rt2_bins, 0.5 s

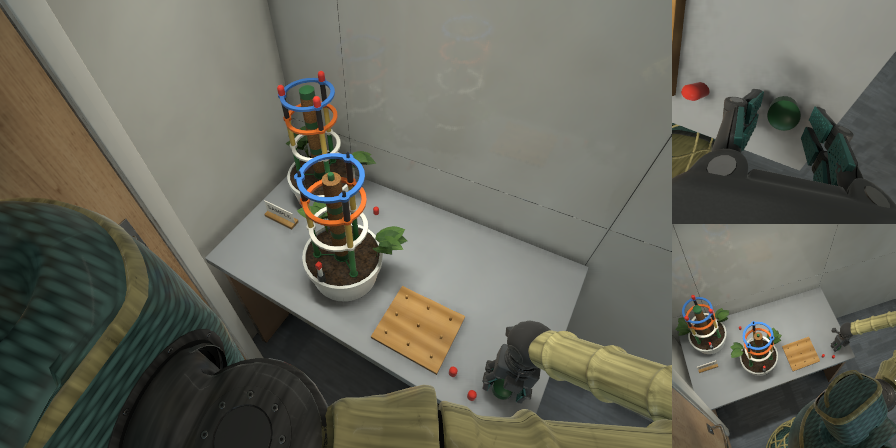R 445 -504 39, 0 0 -100, -4 -100 0, 62. Base. Camera 37 -346 1051, 56 30 -77, 37 -93 -10

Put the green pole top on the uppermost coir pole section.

0 128 128 115 128 128 128 113 128 128 128
